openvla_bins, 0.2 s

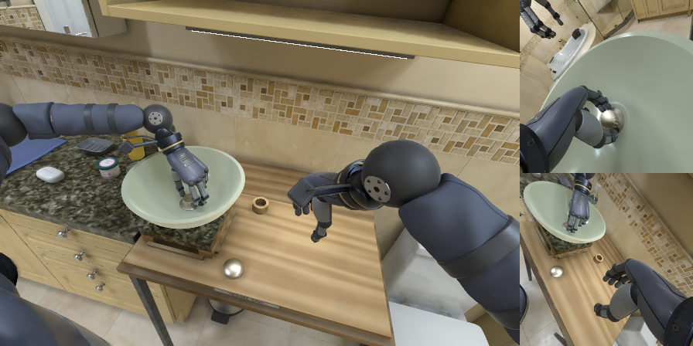R 90 91 457, -7 78 62, -28 -61 74, 47, tips 15 15 124, 21 78 125, 4 78 125, -13 79 122, -27 80 110. L -193 69 676, -8 78 62, -81 -42 42, 44, tips 14 -17 124, 24 -76 125, 6 -76 125, -10 -40 63, -21 -39 59. Camera 1481, 7 -78 -62

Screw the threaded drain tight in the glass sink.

128 128 128 128 128 128 126 128 128 128 128 128 128 128 128 128 128 128 128 128 128 128 128 128 129 133 71 84 115 129 127 128 128 128 128 128 128 128 128 128 129 128 128 128
